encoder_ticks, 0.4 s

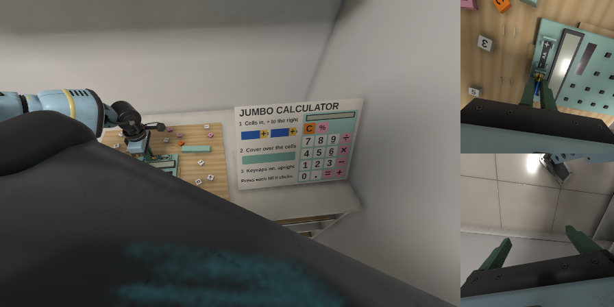R joints -3 28 -50 52 -163 22 -102, 40 -337 444, 0 0 -100, 62 79 0, 110. L joints 93 79 -116 98 -97 56 -37, 351 509 843, 0 -1 -100, -84 -54 0, 13. Torso joints 506. Base. Head 26 52. Camera 97 33 1423, 55 27 -79, 44 -90 0
2015,2368,1474,2638,193,2300,888,110,3101,2949,727,3159,949,2689,1629,13,506,0,0,2048,2343,2641

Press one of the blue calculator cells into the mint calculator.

2015,2369,1474,2638,193,2300,888,110,3100,2949,727,3160,947,2688,1630,28,506,0,0,2048,2341,2639
